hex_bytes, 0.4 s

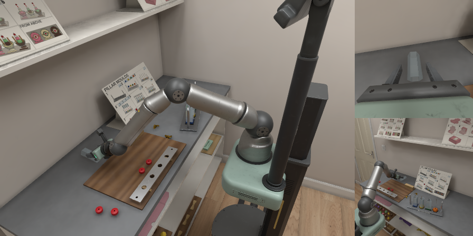R -451 783 878, -73 50 46, 54 0 84, 64. Camera 1671, -3 57 82, 100 5 0

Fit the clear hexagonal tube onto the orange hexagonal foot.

65E7FC9048008008006AD
